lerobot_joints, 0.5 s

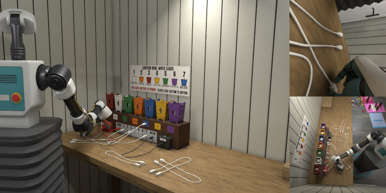R joints 31 8 73 61 -105 -137, 521 -129 17, 45 46 -77, -71 70 1, 10, tips 15 29 125, 15 65 125, 7 43 74, -10 40 66, -21 39 59. Torso joints 415. Base. Camera -1153 -689 530, 99 8 -14, 8 -100 0
{"j1.pos": 30.9, "j2.pos": 8.1, "j3.pos": 73.5, "j4.pos": 61.3, "j5.pos": -104.6, "j6.pos": -137.3, "grip.pos": 11, "thumb_x.pos": 15.4, "thumb_y.pos": 28.6, "thumb_z.pos": 124.5, "index_x.pos": 15.0, "index_y.pos": 65.2, "index_z.pos": 125.3, "middle_x.pos": 6.6, "middle_y.pos": 42.9, "middle_z.pos": 73.8, "ring_x.pos": -9.9, "ring_y.pos": 40.2, "ring_z.pos": 66.1, "little_x.pos": -21.2, "little_y.pos": 39.0, "little_z.pos": 59.4, "t1.pos": 415.3, "forward.pos": 0.0, "left.pos": 0.0, "turn_left.pos": 0.0}

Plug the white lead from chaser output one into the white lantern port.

{"j1.pos": 31.1, "j2.pos": 7.9, "j3.pos": 72.1, "j4.pos": 60.8, "j5.pos": -104.0, "j6.pos": -138.4, "grip.pos": 5, "thumb_x.pos": 15.1, "thumb_y.pos": 33.6, "thumb_z.pos": 124.2, "index_x.pos": 15.9, "index_y.pos": 61.2, "index_z.pos": 125.2, "middle_x.pos": 6.6, "middle_y.pos": 43.0, "middle_z.pos": 74.0, "ring_x.pos": -9.9, "ring_y.pos": 40.3, "ring_z.pos": 66.0, "little_x.pos": -20.9, "little_y.pos": 38.9, "little_z.pos": 59.5, "t1.pos": 415.3, "forward.pos": 0.0, "left.pos": 0.0, "turn_left.pos": 0.0}
